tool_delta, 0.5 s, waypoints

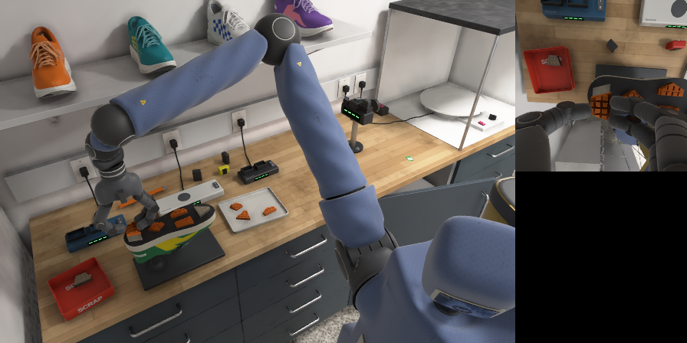R -367 699 714, 0 100 -1, 87 1 50, 26, tips 0 -26 159, 15 22 161, -15 22 161. Base. Camera 1680, -3 59 80, 100 4 0

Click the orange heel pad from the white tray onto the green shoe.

R504501508500500500485t500518489i500486493m500486493
